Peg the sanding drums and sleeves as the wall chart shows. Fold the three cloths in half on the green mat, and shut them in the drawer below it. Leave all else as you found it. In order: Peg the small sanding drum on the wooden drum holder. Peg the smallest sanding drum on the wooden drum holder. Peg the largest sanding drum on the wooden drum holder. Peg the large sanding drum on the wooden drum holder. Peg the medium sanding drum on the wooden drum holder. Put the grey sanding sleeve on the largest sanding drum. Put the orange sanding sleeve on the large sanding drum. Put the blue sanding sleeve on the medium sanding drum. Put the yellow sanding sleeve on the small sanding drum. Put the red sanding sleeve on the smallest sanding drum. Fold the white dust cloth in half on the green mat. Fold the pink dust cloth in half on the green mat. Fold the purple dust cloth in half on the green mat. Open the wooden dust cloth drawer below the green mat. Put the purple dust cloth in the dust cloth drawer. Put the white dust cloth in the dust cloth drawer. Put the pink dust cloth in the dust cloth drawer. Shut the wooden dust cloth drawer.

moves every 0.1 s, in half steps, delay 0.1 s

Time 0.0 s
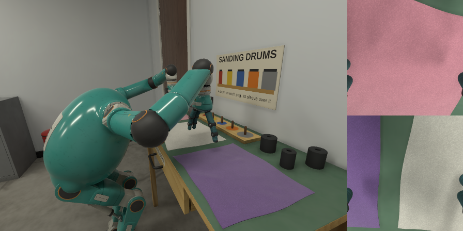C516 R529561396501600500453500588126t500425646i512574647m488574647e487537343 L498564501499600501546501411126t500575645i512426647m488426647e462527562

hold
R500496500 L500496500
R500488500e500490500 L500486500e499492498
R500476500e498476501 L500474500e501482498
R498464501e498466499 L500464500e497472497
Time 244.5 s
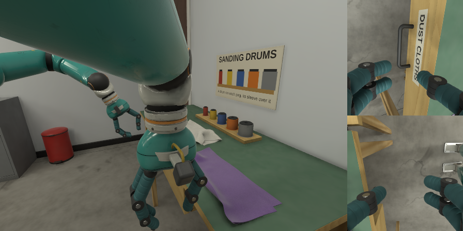C516 R500557302499600500406499467046t500468645i512531647m488531647e480484233 L457566409541590515584456530027t500521644i512477646m488478646e370486432

L504560501505500486500t500505502i500498501m500497501
L506560500505500486500
L509560502505500486500m500497501
L511558503505500488500e518536499
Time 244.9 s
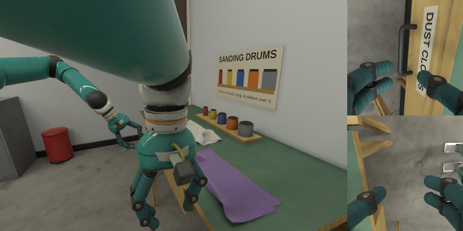C516 R500557302499600500406499467046t500468645i512531647m488531647e480484233 L458579409550585518580447529030t500524645i512477646m488477646e371494433

L516556506504500493500
L523554508503500495500
L525552510
L525540510501500498500
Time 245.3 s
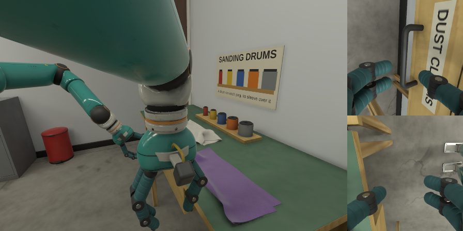C516 R500557302499600500406499467046t500468645i512531647m488531647e480484233 L462592410555581520577442528032t500525645i512476646m488476647e376502433

L523530508
L514522505
L509514504
L505506503
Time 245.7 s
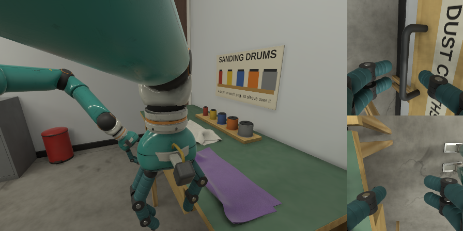C516 R500557302499600500406499467046t500468645i512531647m488531647e480484233 L466598412555581520576441527032t500525645i512476646m488476647e380508432

hold
hold
L502504499
L504508501
L507514502
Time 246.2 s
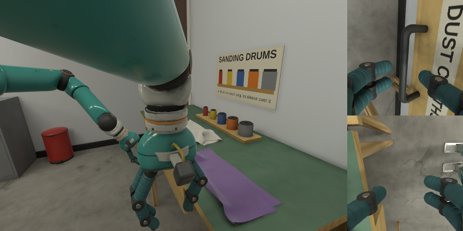C516 R500557302499600500406499467046t500468645i512531647m488531647e480483233 L467599412555581520576441527032t500525645i512476646m488476647e381509431

L511518503
L514522505e517510495
L514522505
L514522505
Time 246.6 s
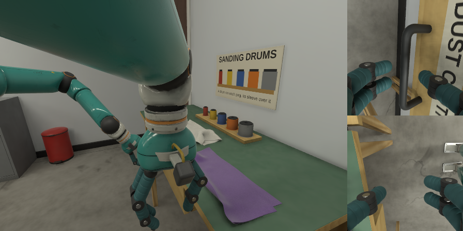C516 R500557302499600500406499467046t500468645i512531647m488531647e480484233 L469602413555581520576441527032t500525645i512476646m488476647e383511431

L512518505
L507516502
L505510503
hold
